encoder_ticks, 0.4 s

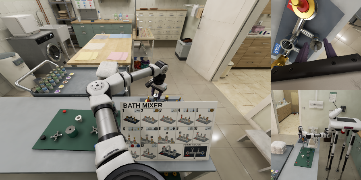R joints -29 93 90 89 87 89 166, 784 -147 940, 0 0 -100, 71 70 0, 43. Torso joints 662. Base. Camera 254 0 1461, 75 0 -66, 0 -100 0
1713,3111,3077,3060,3034,3064,3936,43,662,0,0,2048

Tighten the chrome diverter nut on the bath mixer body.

1713,3112,3079,3058,3032,3063,3856,48,662,0,0,2048
